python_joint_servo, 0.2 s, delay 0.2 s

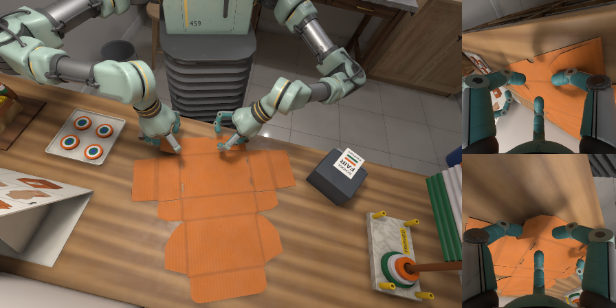R joints 89 44 -89 115 -116 95 133, 444 -144 47, 0 21 -98, 1 98 21, 50, tips 0 -37 136, 27 15 133, -27 15 133. L joints 67 35 -69 113 -116 79 139, 446 8 35, 0 -62 -79, 0 79 -62, 46, tips 0 30 133, 27 -16 133, -27 -16 133. Torso joints 256. Base. Camera 820 -81 633, -47 16 -87, 14 98 11
right.servo_j([1.547, 0.762, -1.547, 2.011, -2.021, 1.660, 2.322])
right.gripper.move(0.050)
right.move_thumb(0.000, -0.037, 0.136)
right.move_index(0.027, 0.015, 0.133)
right.move_middle(-0.027, 0.015, 0.133)
left.servo_j([1.162, 0.616, -1.207, 1.970, -2.027, 1.377, 2.426])
left.gripper.move(0.046)
left.move_thumb(0.000, 0.030, 0.133)
left.move_index(0.027, -0.016, 0.133)
left.move_middle(-0.027, -0.016, 0.133)
torso.move(0.256)
base.move(0.000, 0.000, 0.000)

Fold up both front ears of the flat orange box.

right.servo_j([1.485, 0.718, -1.458, 1.996, -1.971, 1.581, 2.371])
right.gripper.move(0.044)
right.move_thumb(0.000, -0.027, 0.134)
right.move_index(0.027, 0.016, 0.133)
right.move_middle(-0.027, 0.016, 0.133)
left.servo_j([1.126, 0.613, -1.199, 1.952, -2.012, 1.341, 2.400])
left.gripper.move(0.048)
left.move_thumb(0.000, 0.032, 0.135)
